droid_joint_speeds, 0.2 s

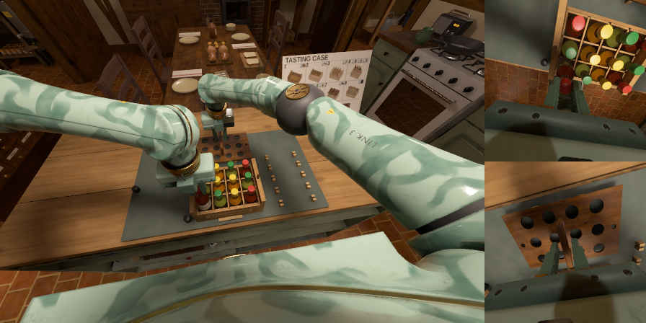R joints 87 -10 -114 31 132 -87 65, 569 2 93, -1 1 -100, 0 -100 -1, 24. L joints 102 26 -105 128 117 -91 128, 308 74 185, 0 1 -100, 0 -100 -1, 20. Torso joints 424. Base. Camera 111 -11 570, 57 -9 -82, -16 -99 0

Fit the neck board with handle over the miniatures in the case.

[-0.06, -0.05, 0.01, -0.13, -0.01, 0.00, -0.06, 0.96, -0.33, -0.01, -0.14, -0.07, -0.43, 0.07, 0.00, 1.00, 0.002, 0.000, 0.000, 0.00]
